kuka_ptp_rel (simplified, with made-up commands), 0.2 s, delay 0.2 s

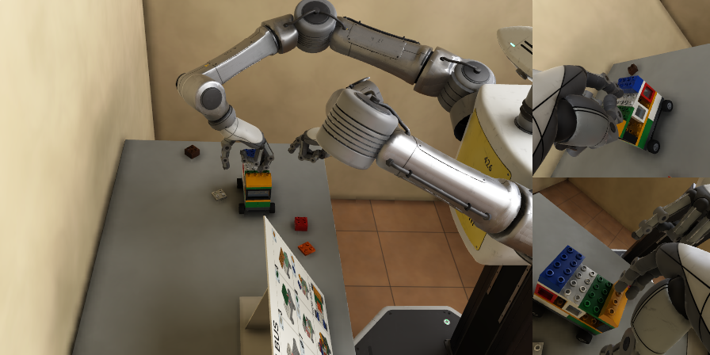R joints 94 48 -101 68 -53 101 30, 602 -207 158, 8 1 -100, -100 -4 -8, 67, tips 12 9 134, 26 92 136, 7 92 136, -11 43 71. L joints 116 17 -90 112 -124 68 -87, 441 -184 171, 23 2 -97, -76 63 -17, 0, tips 27 -85 102, 31 -119 131, 6 -44 72, -11 -41 63. Torso joints 615. Base. Camera 642 878 1076, -7 -75 -66, -100 4 6

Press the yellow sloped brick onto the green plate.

R: PTP_REL {A1 0.01, A2 -0.07, A3 -0.01, A4 -0.05, A5 0.01, A6 0.02, A7 0.03}
R: GRIP(66.7)
L: PTP_REL {A1 -0.55, A2 -4.33, A3 -1.17, A4 -4.22, A5 -2.31, A6 1.36, A7 1.37}
